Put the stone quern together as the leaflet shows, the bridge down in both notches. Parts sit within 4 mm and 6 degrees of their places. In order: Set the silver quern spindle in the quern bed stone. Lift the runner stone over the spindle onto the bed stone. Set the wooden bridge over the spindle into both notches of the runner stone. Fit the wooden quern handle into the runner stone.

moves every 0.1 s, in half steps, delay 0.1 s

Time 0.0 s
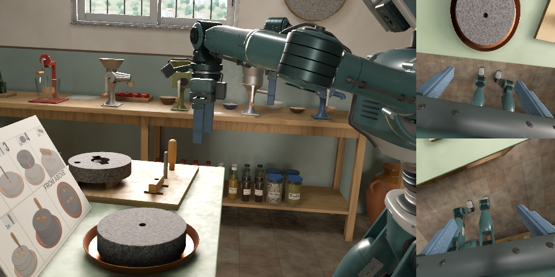C513 R551540558500600500519500598110e596497616 L501550472500600500518500598110e540503408

hold
R500506500 L500506500
R500520500e500518500 L500520500e500518500
R500536500e500536500 L500536500e500536500
R500542500e500542500 L500542500e500544500
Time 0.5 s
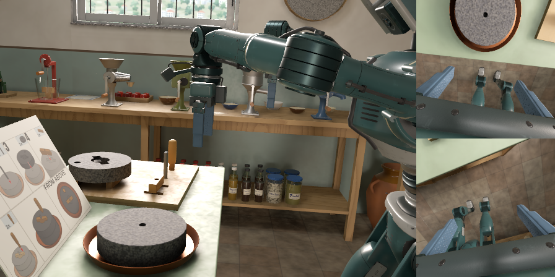C513 R551543558500600500519500598110e596499616 L501554472500600500518500598110e540505408

R500536500e500538500 L500536500e500538500
R500524500e500528500 L500524500e500528500
hold
hold
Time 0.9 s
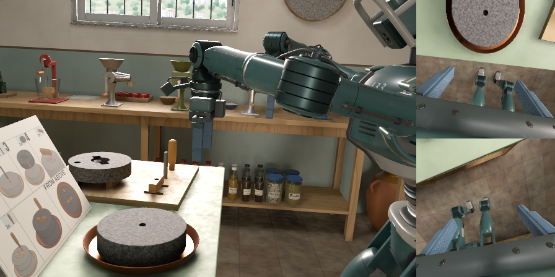C513 R551550558500600500519500598110e596507616 L501560472500600500518500598110e540513408

hold
L500502500
hold
B501499500
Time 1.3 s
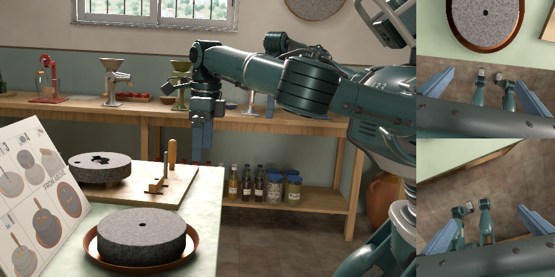C513 R551550558500600500519500598110e596507616 L501560472500600500518500598110e540513408

B503496501
B506492502
B510487503
B514482504
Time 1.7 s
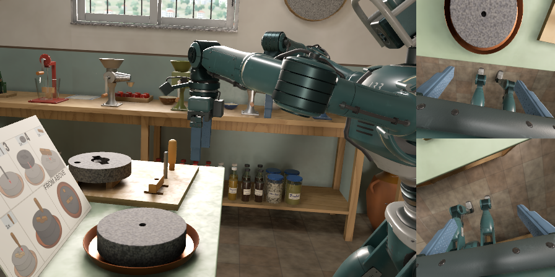C513 R550550560500600500518500598110e595507618 L500560474500600500518500598110e539513409

B518478505
B521474506
B523471506
B525468507
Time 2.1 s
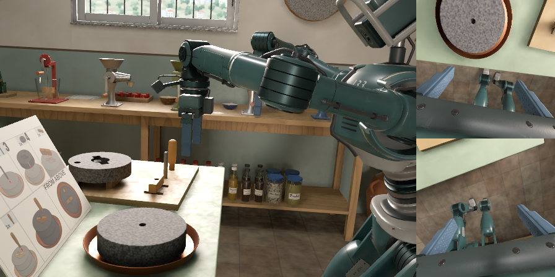C513 R542550570500600500517500599110e587507628 L494560484500600500516500599110e534513419

B526467508
B528465508
B528465508
B528465508
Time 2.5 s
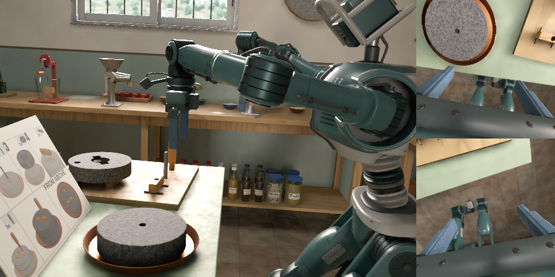C513 R531550585500600500514500599110e575507644 L485560498500600500514500599110e527513433

B528465508
B527466507
B525468507
B524470507
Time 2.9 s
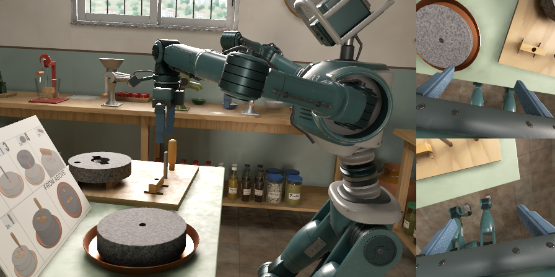C513 R519550600500600500512500599110e562507660 L475560512500600500512500599110e519513448

B521474506
B518478505
B515481504
B511486503
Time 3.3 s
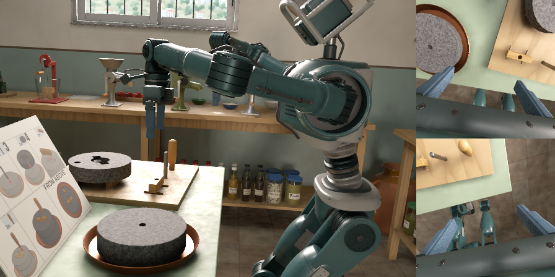C513 R511550611500600500510500599110e551507672 L468560521500600500510500600110e512513460

B507490502
B504495501
hold
hold
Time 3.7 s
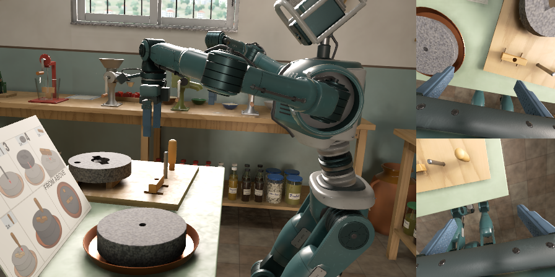C513 R508550615500600500510500600110e547507677 L465560525500600500509500600110e510513464

hold
hold
hold
hold
L500500502500500500460
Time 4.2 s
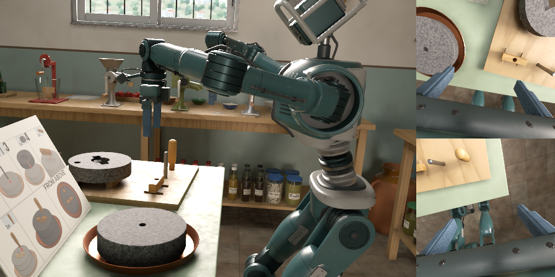C513 R508550614500600500510500600110e547507677 L466560525500600500509500600110e510513464

R498498508500500502500 L501504515500500502460
R496496518 L503512531500500502460
R493494531501500506500 L505520559501500504460
R488494544502500509500 L504528581501500506460
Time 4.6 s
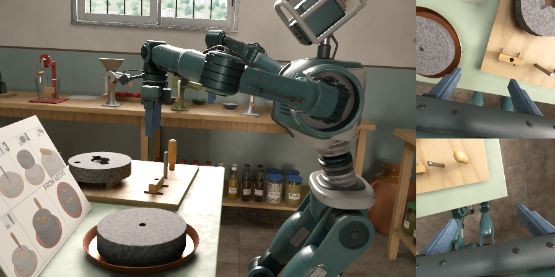C513 R507549617498600500510500600110e548508678 L466562530499600500509500600081e509514466

R485494558502500511500 L505532594500500508467
R483496564502500511500 L506534600502500509500
R485502556502500511500 L507534602502500509500
R488512542500498508500 L508534600502500509500
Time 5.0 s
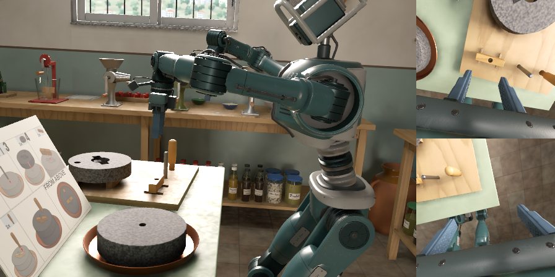C513 R504548630491600501510500600110e556512683 L467569551493600500509500600045e503516480

R494516525501498506500 L508534600502498509500
R497516512501500504500 L506534600502498509500
R499510504 L506540592500500508500e497514584
L505544579500500508500e502516570
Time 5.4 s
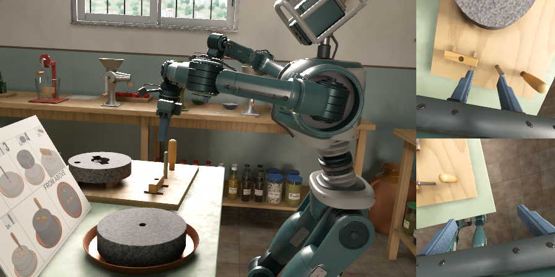C513 R503551635486599501509500600110e561515686 L468577573487599501508500600044e500519498

L504542552501500506500e503516548
L501534523501500504500
L499516506
L500504500
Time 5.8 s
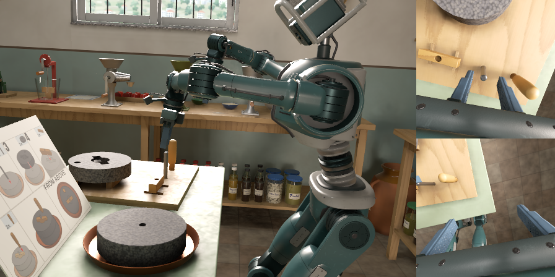C513 R503552635486599501509500600110e561515686 L469585583483598501508501600044e500522510

hold
hold
L498510498
L500522498
L500536498
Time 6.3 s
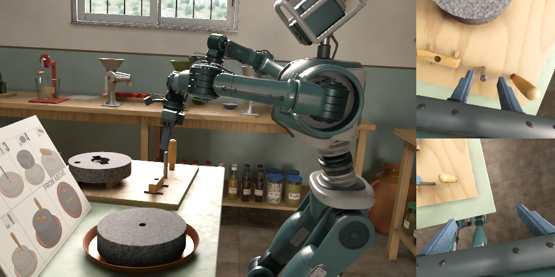C513 R503551634486599501509500600110e561515686 L469586583483598501508500600044e500523510

L500546498
L500546498
L500538498
L498528500
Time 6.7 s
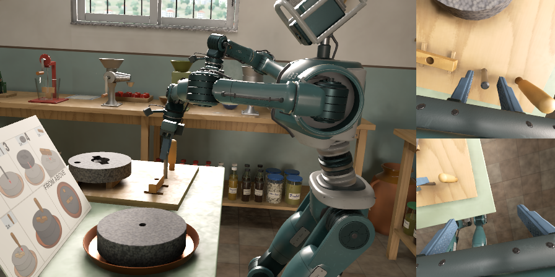C513 R503551634486599501509500600110e561515686 L469595582483598501508500600044e500528510

L500520500500500500460
L500512500500500500460
L500506500500500500460
L500502500500500500467
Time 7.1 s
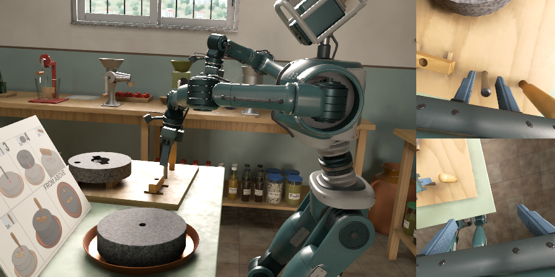C513 R503551634486599501509500600110e561515686 L469600582483598501508500600033e500530511

hold
hold
hold
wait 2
L500486500
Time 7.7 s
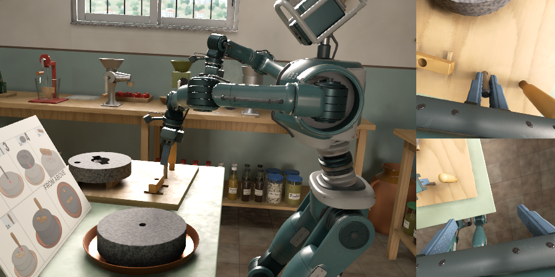C513 R503551634486599501509500600110e561515686 L469600582483598501508500600013e500530511

L500468498
L499446496
L499428487
L500430463
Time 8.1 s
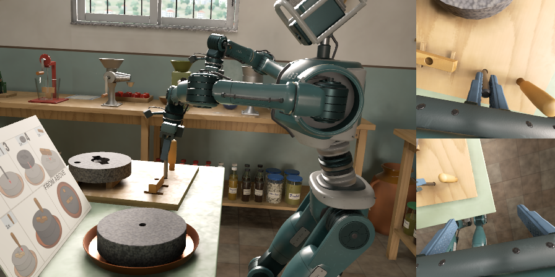C513 R503551635486599501509500600110e561515686 L469594582483598501508500600013e500527509

L499442434
L498460411
L498476401
L496488399
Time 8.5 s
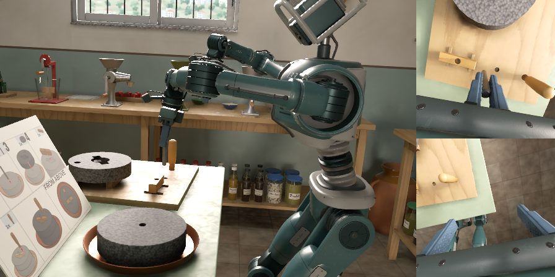C513 R503551634486599501509500600110e561515686 L469581568482598501509500600013e500519495

L496492399
L497498397
L497500397
L497500397
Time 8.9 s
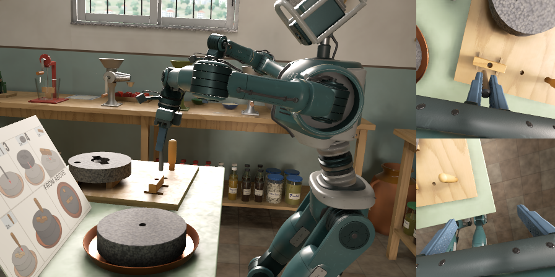C513 R503551634486599501509500600110e561515686 L468579546483598502509500600013e504519474

L497500397e544496416
L497500397
L497498395
L499498395
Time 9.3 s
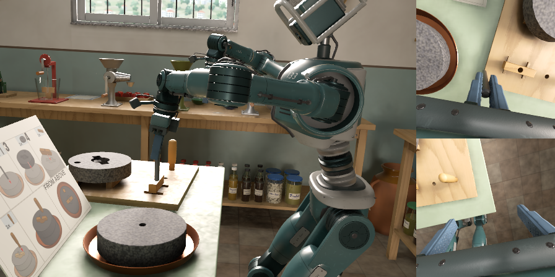C513 R503551634486599501509500600110e561515686 L468579522483598502509500600013e514519456

L499498397
L497500397
L496500399
L497500397
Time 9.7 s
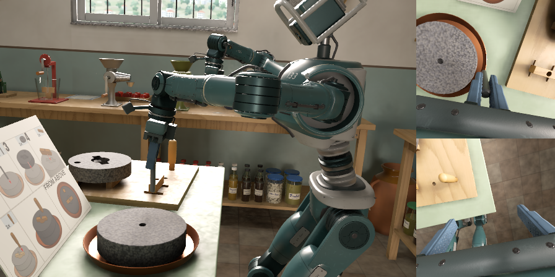C513 R503551634486599501509500600110e561515686 L468579499483598502509500600013e527522441

L499502397
L499510407
L497520423
L499526452
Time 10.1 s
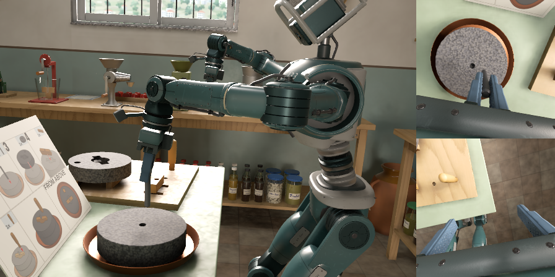C513 R503551634486599501509500600110e561515686 L467580477483598502509500600013e538525433

L501528480e509498496
L501516496e502498498
L500502500
L500500500
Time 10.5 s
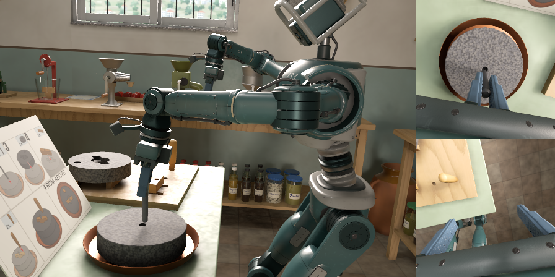C513 R503551634486599501509500600110e561515686 L467585471483598502509500600013e541526431

hold
L500500502
L498502502
L493504503
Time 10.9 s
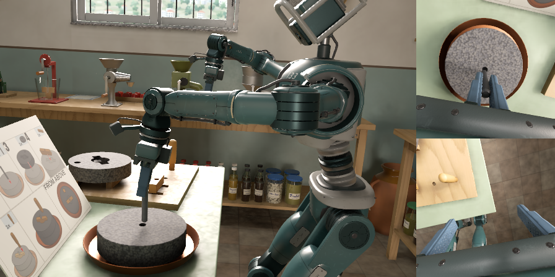C513 R503551634486599501509500600110e561515686 L467585471483598501508500600013e541526431

L493506503
L496508501
L498508502
L500508502
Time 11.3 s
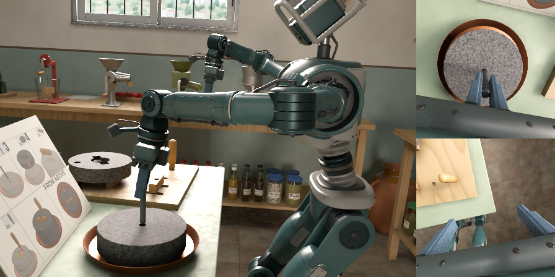C513 R503551634486599501509500600110e561515686 L466587471483599501508500600013e540526432

L500510500
L500510500
L500512500
L500512500
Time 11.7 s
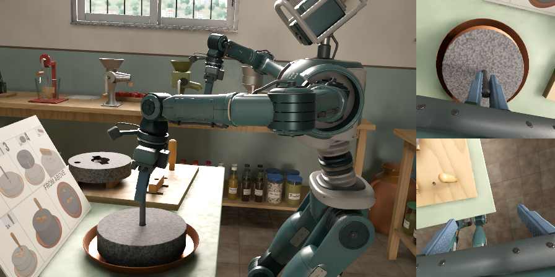C513 R503551635486599501509500600110e561515686 L466589471483598501508500600013e540527432

L500510500
L500508500
L500508500
L500510500
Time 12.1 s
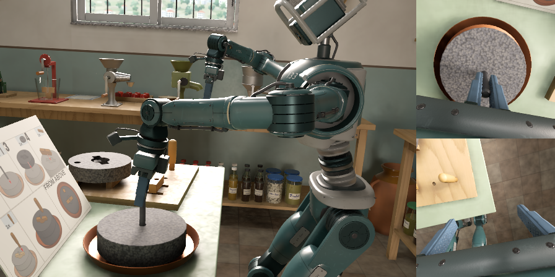C513 R503551634486599501509500600110e561515686 L466591471483598501508500600013e539527432

L500510500
L500510500
L500510500
L500508500
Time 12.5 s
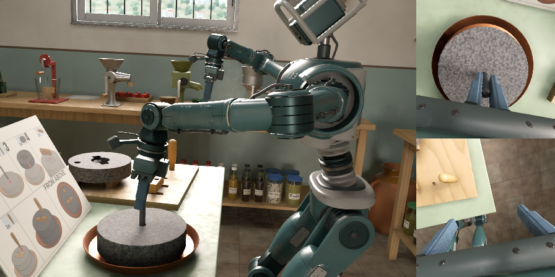C513 R503551634486599501509500600110e561515686 L466594471483598501508500600013e539528432

L500508500
L500508500
hold
hold
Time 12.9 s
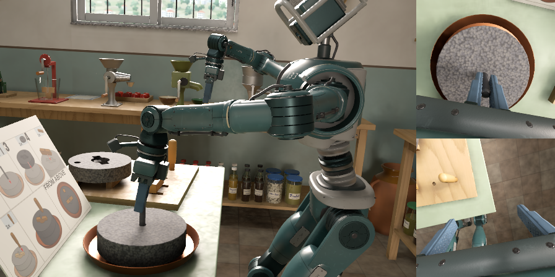C513 R503551635486599501509500600110e561515686 L466595471483598501508500600013e539528432

L500500500
hold
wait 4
L500498500500500500521
L500496500
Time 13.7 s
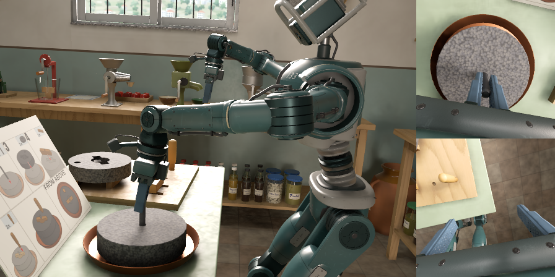C513 R503551634486599501509500600110e561515686 L466595471483598501508500600013e539528432

hold
hold
hold
hold
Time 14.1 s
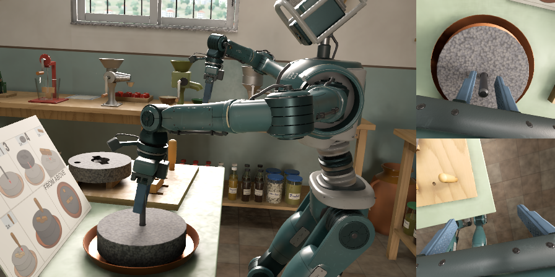C513 R503551634486599501509500600110e561515686 L466595471483598501508500600034e539528432

hold
R489504495500500502460 L500486500
R476510490500500502460 L500470500
R455518482501500504460 L500450500
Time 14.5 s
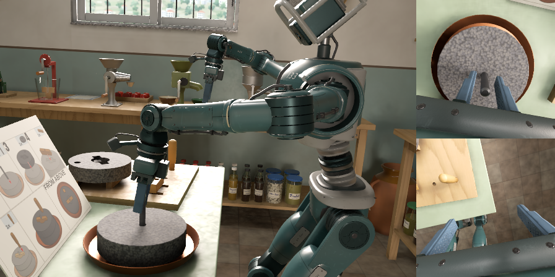C513 R502552634486599501509500600110e560515685 L466593471483598501508500600034e539528432

R438526476501500506460 L497436503500500500466
R425532469500500508460 L483440521502500502500
R419534467500500508460 L470460540501500504500
R415534466500500508460 L454478559501500506500
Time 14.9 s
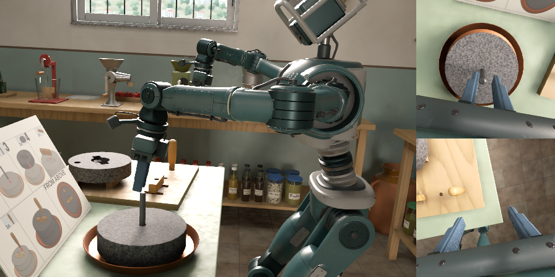C513 R489557629482598502509500600074e550515681 L464581473482598502508500600020e539525432

R413534466500502508460e441500460 L442492575500500508500
R413534466500502510460e446500459 L438504582500502508500
R415534466502500511460 L436510582502502509500
R415534466502500511462 L436510582502500509500
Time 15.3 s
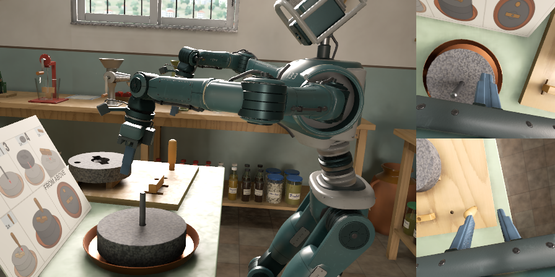C513 R470565621476597502510500600038e537515672 L452579488477597502509500600000e526524442

R416534464500500510500 L438510582502500509500e444494567
R415534466500500510500 L438512582502500511500e449498568
R415532466500500510500 L436510582500500510500
R415532466500500508500 L439510580500500508500
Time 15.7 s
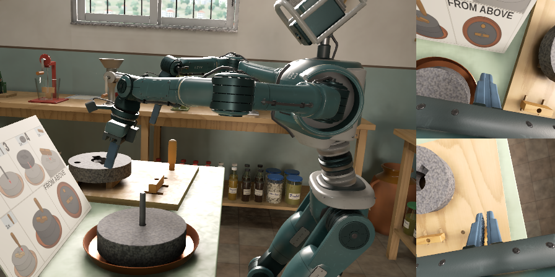C513 R452573613470595503510500600002e525519660 L438581506470595503509499600000e513523457

R415534466500500508500 L438510582502502509500
R416534464502500511500 L438512582502502511500
R417534467502500511500 L439512580502500511500
R427538471500500510500 L442520573502500509500
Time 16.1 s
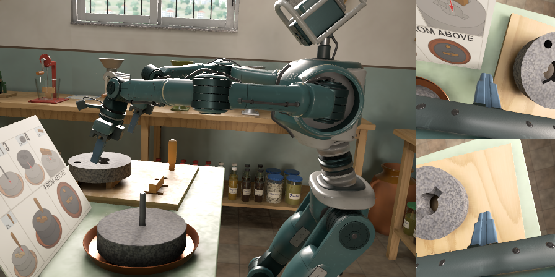C513 R433580605465593503510500600000e516524644 L424583525464593504510499600000e503526476

R440542476500500508500 L451526563500500508500
R462538485501500506500 L468530542501500506500
R483528494 L483526519
R494514499501500504500 L493516503
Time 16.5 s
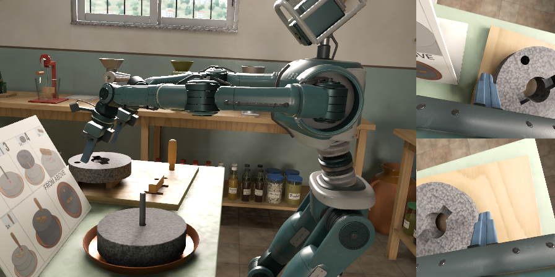C513 R421589600460592503510501600000e511531629 L414589539460591505510499600000e499531495

L498504500500500502500
hold
hold
R498510500 L503512503
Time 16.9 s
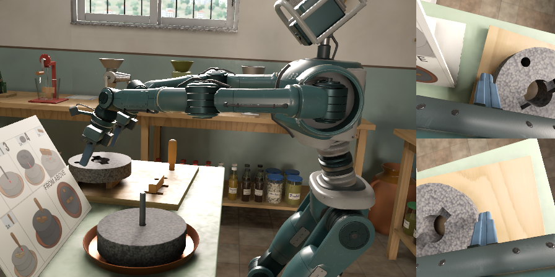C513 R420591600458591503510501600000e511532628 L413590539459591505510499600000e499532497

R497522495 L505524507
R495534493 L504534509
R495536493 L504538509
R499530496 L503532507
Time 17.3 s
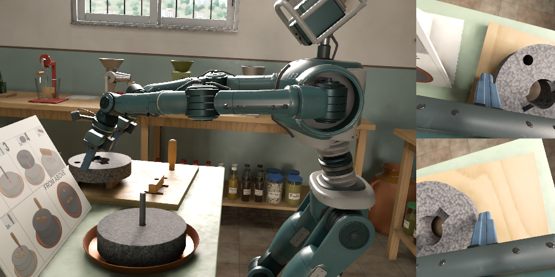C513 R419595599458591503509501600000e510535626 L414595540459591505510499600000e499535497

R499524494 L501524506
L500512502
hold
hold
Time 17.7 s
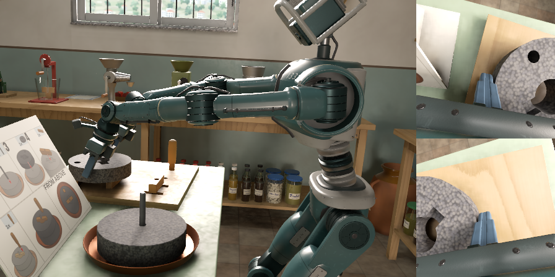C513 R419600598458591503509501600000e510538624 L414600542459591505510499600000e499537499

hold
L502500502
R499500496 L501500506
R498500489 L502500511
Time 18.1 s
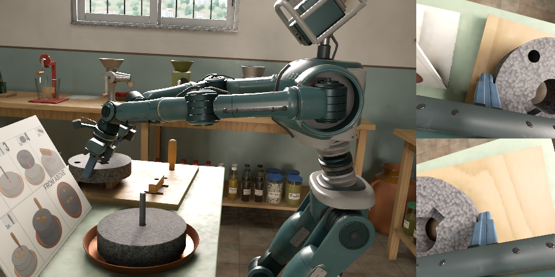C513 R419600598458591504510501600000e510538624 L414600542459591505510499600000e499537499

R499502485 L503500513
R499500485 L501500515
R499502479498500500500 L501500521
R500502473 L502500527
